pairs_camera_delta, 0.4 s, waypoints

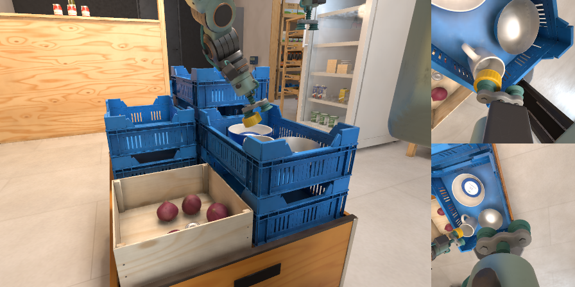R 273 -341 715, 1 94 33, 92 -14 36, 40. L 108 -77 602, 50 84 21, 77 -32 -56, 0. Camera 816, -1 -94 -33

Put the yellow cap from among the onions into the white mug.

R: position x=+0 y=+0 z=+0 rotation rx=+0.0 ry=+0.0 rz=-0.1 | L: position x=+19 y=+6 z=-5 rotation rx=-6.6 ry=-4.1 rz=-6.9
